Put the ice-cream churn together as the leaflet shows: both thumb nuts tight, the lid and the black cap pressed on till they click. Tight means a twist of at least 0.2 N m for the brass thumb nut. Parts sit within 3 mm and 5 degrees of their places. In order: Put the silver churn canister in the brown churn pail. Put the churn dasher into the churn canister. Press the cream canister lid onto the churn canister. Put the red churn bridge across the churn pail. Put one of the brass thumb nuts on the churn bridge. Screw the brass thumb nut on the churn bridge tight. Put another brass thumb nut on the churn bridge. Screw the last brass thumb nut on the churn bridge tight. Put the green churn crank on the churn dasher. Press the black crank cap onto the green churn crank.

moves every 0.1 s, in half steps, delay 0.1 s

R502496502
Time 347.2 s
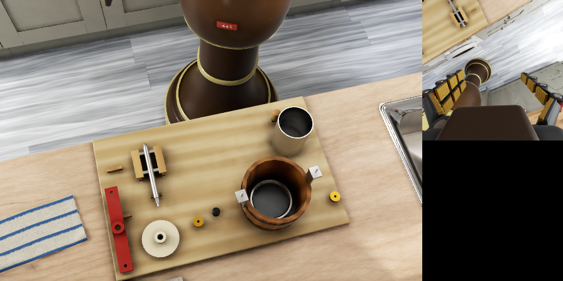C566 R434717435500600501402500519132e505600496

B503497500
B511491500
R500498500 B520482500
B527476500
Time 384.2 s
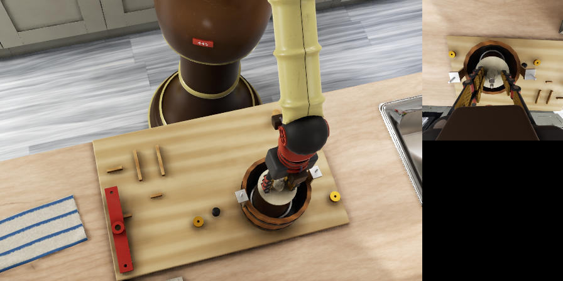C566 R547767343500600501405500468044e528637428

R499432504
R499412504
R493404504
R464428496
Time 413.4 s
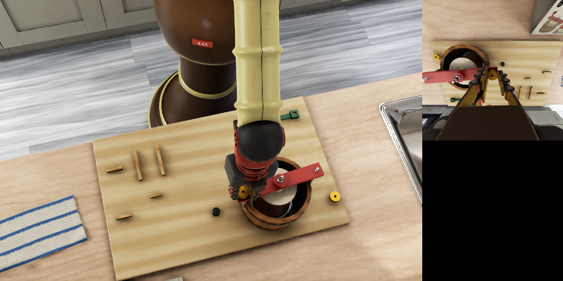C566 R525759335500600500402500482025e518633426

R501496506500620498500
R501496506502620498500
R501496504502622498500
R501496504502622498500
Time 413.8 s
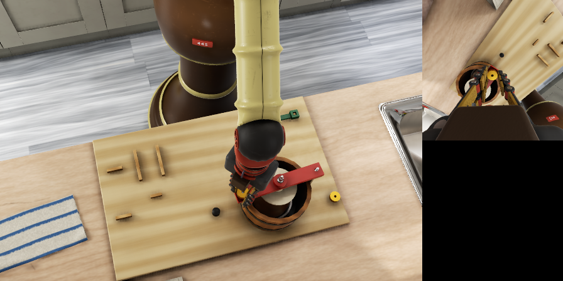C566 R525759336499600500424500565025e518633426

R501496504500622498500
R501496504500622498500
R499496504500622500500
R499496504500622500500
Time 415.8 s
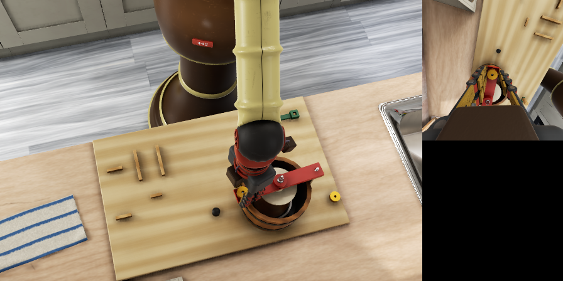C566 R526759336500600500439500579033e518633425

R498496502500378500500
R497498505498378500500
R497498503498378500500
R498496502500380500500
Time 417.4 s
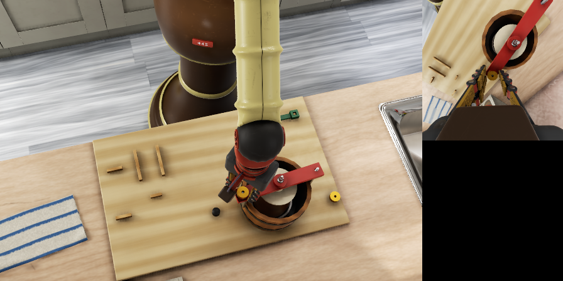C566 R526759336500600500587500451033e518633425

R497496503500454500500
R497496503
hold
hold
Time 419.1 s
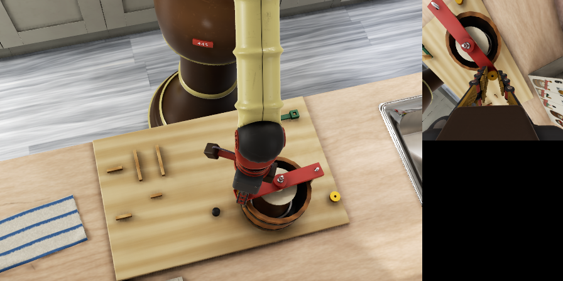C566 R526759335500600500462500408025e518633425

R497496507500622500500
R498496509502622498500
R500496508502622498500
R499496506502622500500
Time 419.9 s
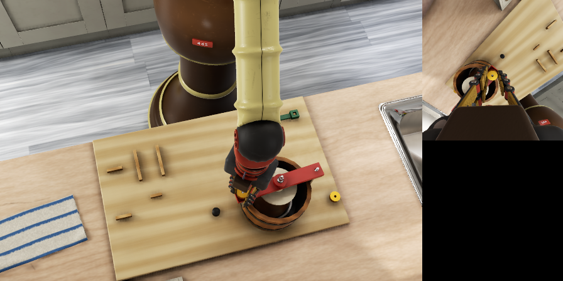C566 R525759336499600500417500556024e518633425

R501498506502622498500
R501498504500622498500
R501498504500622500500
R501498504500622498500
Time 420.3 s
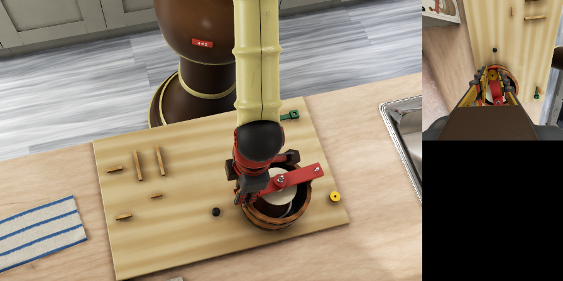C566 R525760336500600500503500600024e518633425

R501498504500620498500
R501498504500620498500
R501498504500618500510
R500498502502602500508
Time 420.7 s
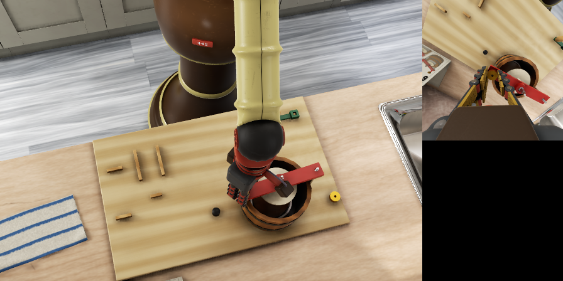C566 R525760336500600500572500570024e518633425

R498498502500574498500
R499496504500516498500
R499496504500458500500
R498496502500412500500
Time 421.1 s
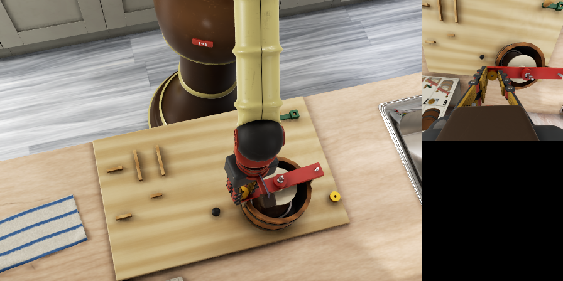C566 R526760336500600500591500542029e518633425

R498496500500388500500
R498496502500380500500
R499496504500380500500
R499496504500378500500
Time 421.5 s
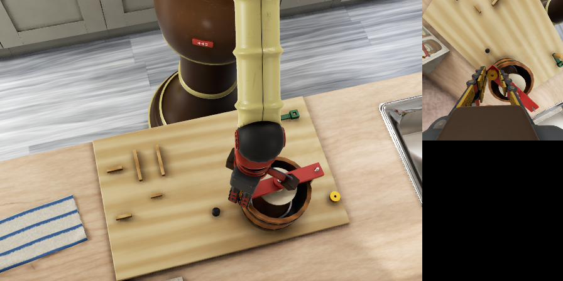C566 R526760336500600501533500594033e518633425

R498496502500378500500
R498496502500378498500
R497496503500378498500
R497496503498378500500
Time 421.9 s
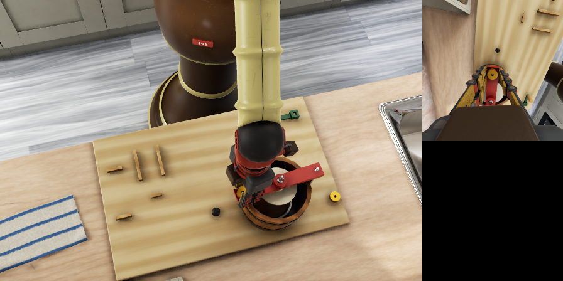C566 R526760336500600501447500585032e518633425

R497496503498380500500
R499496504500380500500
R498496502500378500500
R498496502500378500500
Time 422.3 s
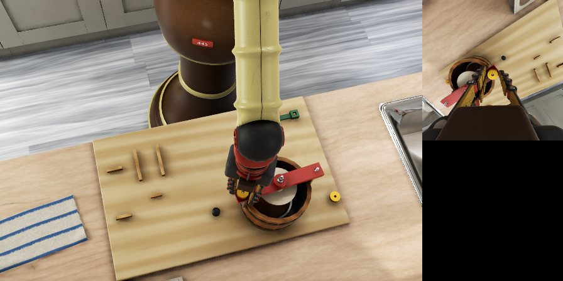C566 R526760336500600501401500513032e518633425

R498496502498378500500
R498496502498378500500
R499496504498380500500
R498496502500380500500
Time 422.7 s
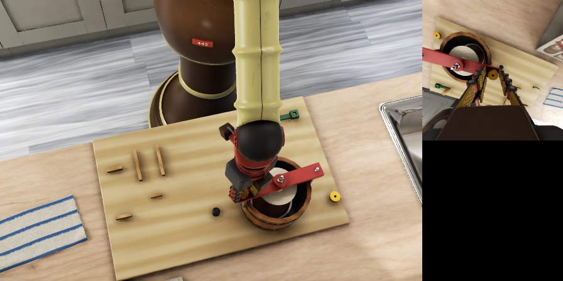C566 R526760336500600500427500431032e518633425

R498498502500378500500
R497498503498378500500
R497496505498378500500
R499494504498378500500
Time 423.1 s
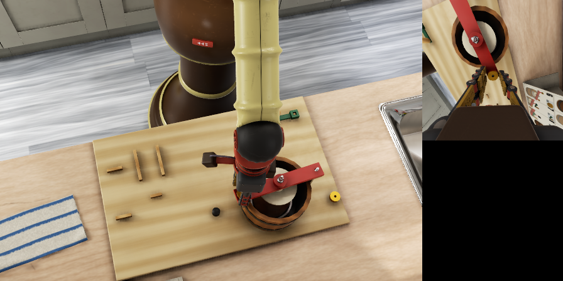C566 R526760336500600500507500400032e518633425

R498496502500378500500
R498498502500380500500
R498498502498382500488
R498496502498398500500
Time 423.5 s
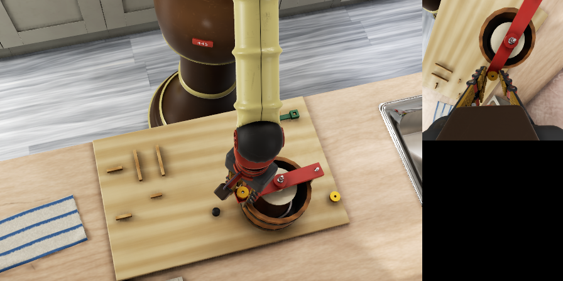C566 R526760336500600501582500442032e518633425

R499494504500422500500
R499494504500456500500
R498496502500484500500
hold
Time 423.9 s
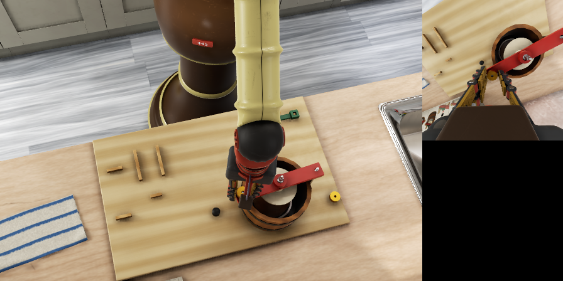C566 R526760336500600500599500487027e518633425

hold
hold
hold
R498496502500530500500
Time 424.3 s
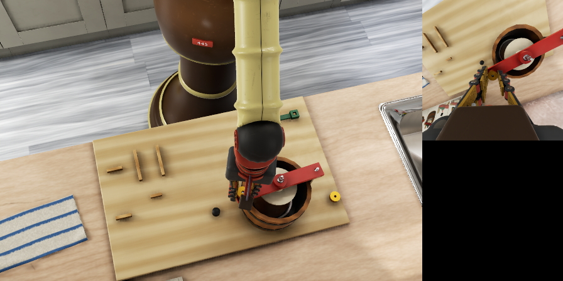C566 R525760336500600501599500487024e518633425

R498496502500562500500
R498496502500592500500
R498496502500610500500
R498496502500618500500
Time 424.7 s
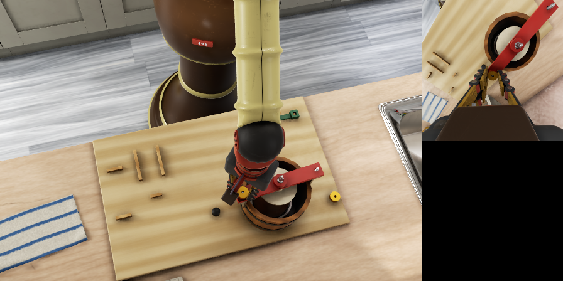C566 R526760336500600501580501441024e518633425

R499496504500620500500
R499496504500622500500
R499496504500622500500
R497496505500622500500
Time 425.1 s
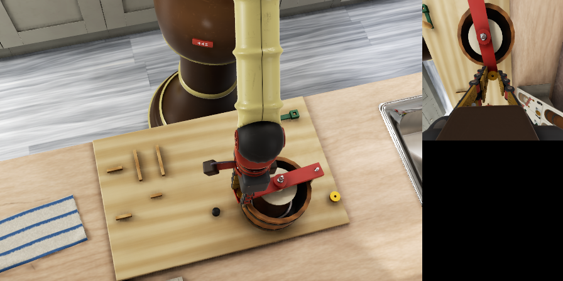C566 R526760336500600501505501400024e518633425

R497498505500622500500
R497498505500622500500
R497498507500622500500
R497498507500622500500
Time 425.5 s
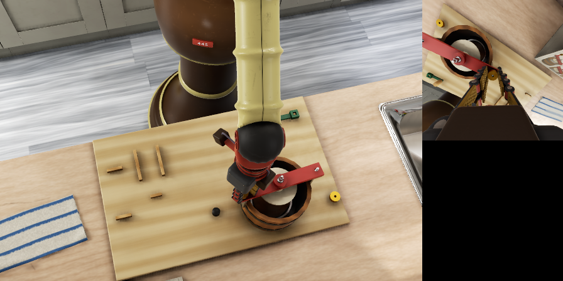C566 R526760335500600500426500433024e518633425

R499498506500622498500
R499498506500620498500
R499498506502620500500
R499498506502622500500
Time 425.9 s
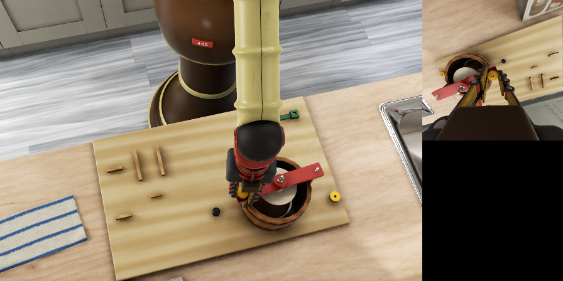C566 R525760335500600500403500525024e518633425

R499498506502622498500
R499498506500622498500
R501498506500622498500
R501498506500622498500
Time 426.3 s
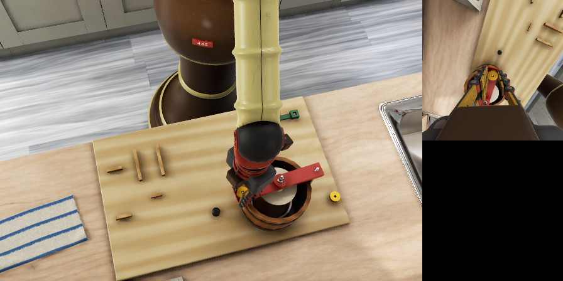C566 R525760336500600500449500586024e518633425

R501498506500622498500
R501498506500622498500
R501498504502620498500
R501498504502620498500
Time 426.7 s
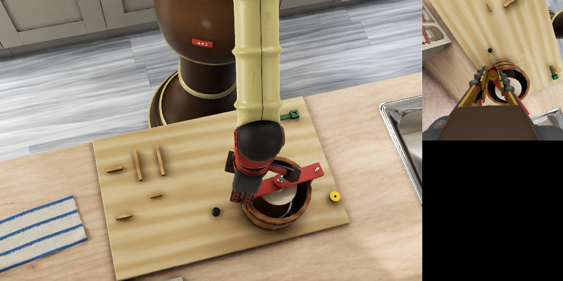C566 R525760336499600500535500594024e518633425

R501498504500618498510
R501498504500602500508
R501498504500576500500
R501498504500518498500
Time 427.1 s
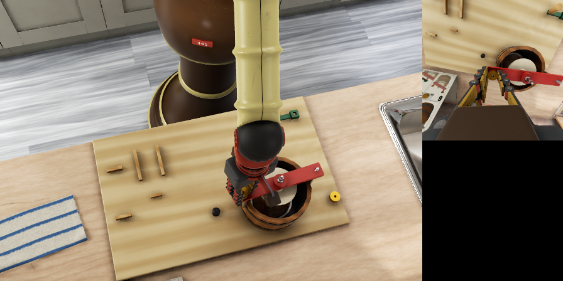C566 R525760336499600500591500542024e518633425

R501498504500460498500
R497496503500416500500
R497496503500394500500
R497496503500386500500
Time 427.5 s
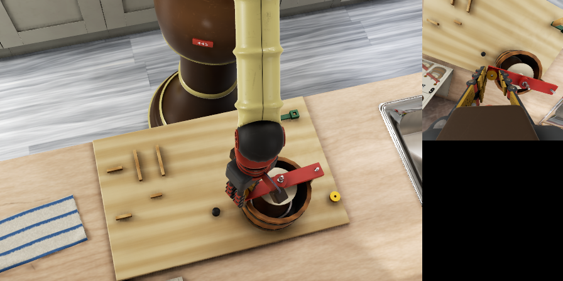C566 R526760336500600500572500570033e518633425

R498496502500386500500
R498496502500386500500
R499496504500384500500
R498496502498384500500
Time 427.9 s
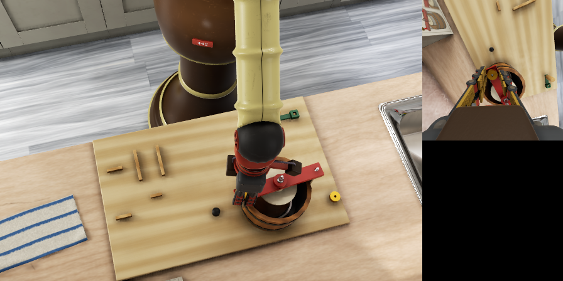C566 R526760336500600501496499600032e518633425

R498496502498386500500
R497496505500386500500
R497496505500386500500
R498496502500384500500
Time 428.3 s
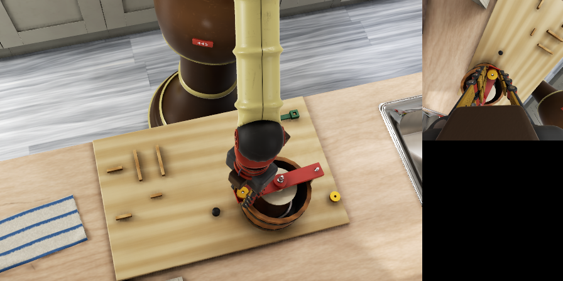C566 R526760336500600500423500564032e518633425

R498496502500384500500
R498496502500386500500
R498496502500386500500
R498496502498386500500
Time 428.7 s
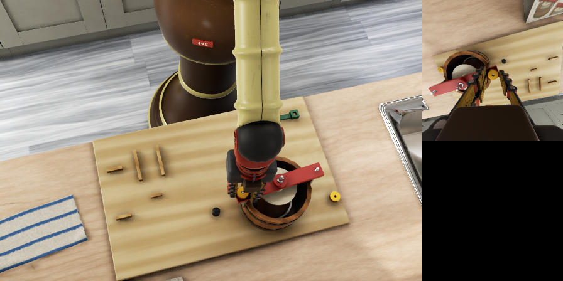C566 R526760336500600501401500486032e518633425

R498498502498384500500
R497496505500384500500
R497496505500386500500
R498496502498386500500
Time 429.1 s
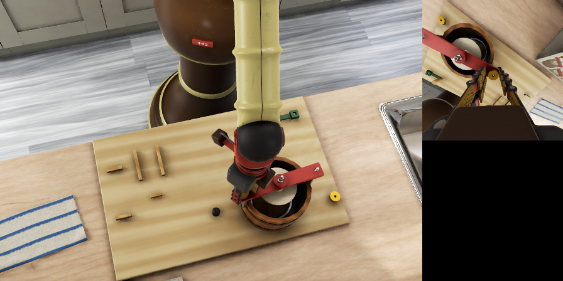C566 R526760336500600501445501416033e518633425

R498498502498384500500
R498496502500384500500
R498496502500388500484
R498496502498404500500
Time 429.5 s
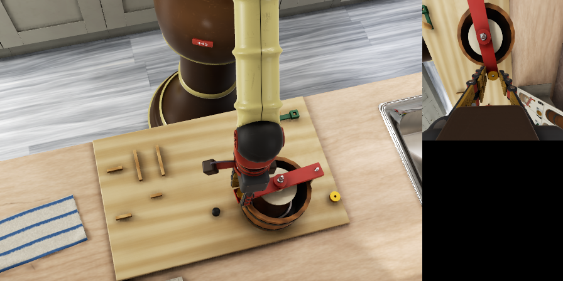C566 R526760336500600501526501403033e518633425

R499496504498426500500
R499496504500458500500
hold
R497496503500498500500
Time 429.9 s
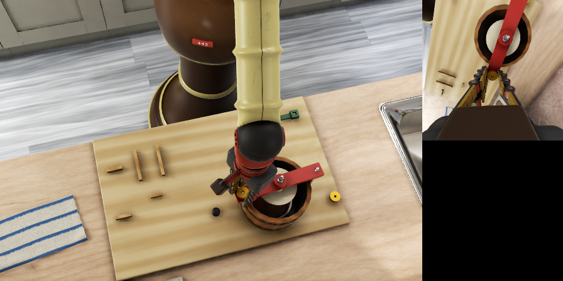C566 R526760336500600500565500424026e518633425

hold
hold
hold
R497496505500528500500
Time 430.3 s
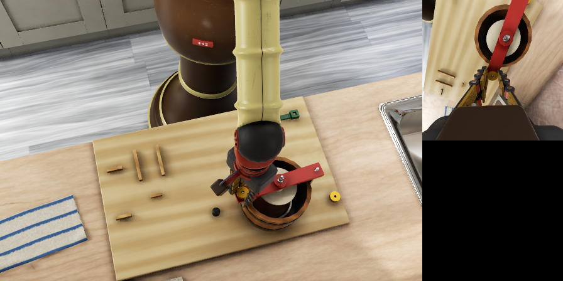C566 R526760336500600500565500424025e518633425

R497496505500560500500
R497496505500588500500
R497496505500606500500
R497496505500614500500
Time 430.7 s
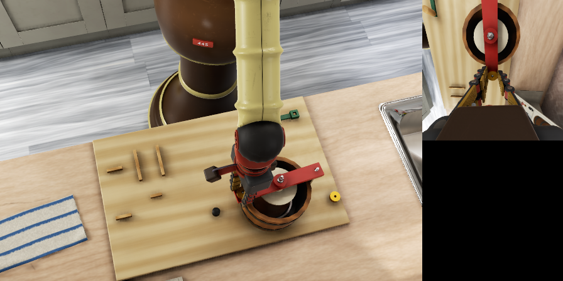C566 R526760336500600500514500401025e518633425

R497496505500616500500
R497496507502616500500
R497496507502616498500
R497496507500618498500
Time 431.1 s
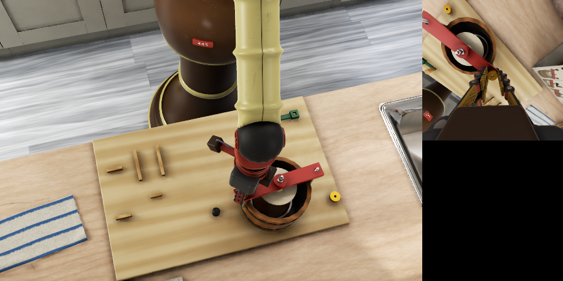C566 R526760335500600500444500417024e518633425

R499498506500618500500
R499498506502616500500
R499498506502616500500
R499498506502616498500
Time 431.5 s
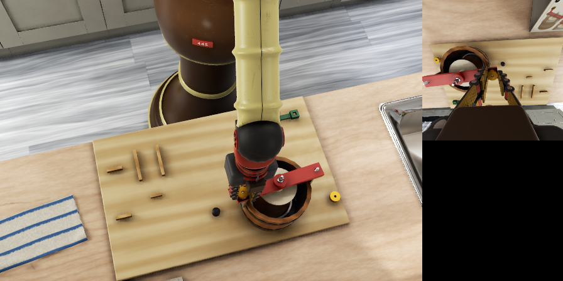C566 R525760336500600500400500497024e518633425

R501498506502612498500
R498496502500496500500
hold
hold
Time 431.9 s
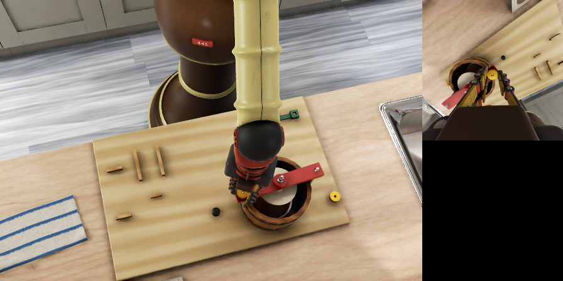C566 R525760336500600500402500519024e518633425

hold
hold
R498496500498526500500
R498496500498554500500
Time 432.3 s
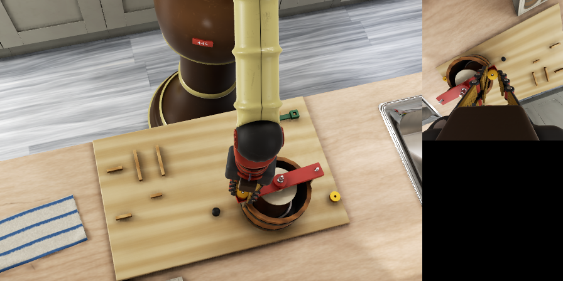C566 R525760336500600500402500518024e518633425

R498496500500580500500
R496496501500598500500
R496496501500608500500
R496496501498608500500
